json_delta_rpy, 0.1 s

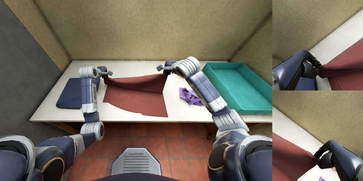R 575 -196 209, 24 0 -97, 97 -1 24, 0, tips 17 38 125, 21 53 126, 8 51 126, -13 47 121, -28 48 109. L 633 230 122, 22 -1 -98, -98 1 -22, 1, tips 14 -37 125, 22 -52 126, 5 -54 127, -12 -47 122, -28 -49 109. Base. Head 0 52. Camera 110 -1 620, 62 0 -79, 0 -100 0

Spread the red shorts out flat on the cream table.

{"right": {"position": {"x": 10.5, "y": 0.2, "z": 10.8}}, "left": {"position": {"x": 4.7, "y": 0.1, "z": 5.6}, "grip": 0.00}}
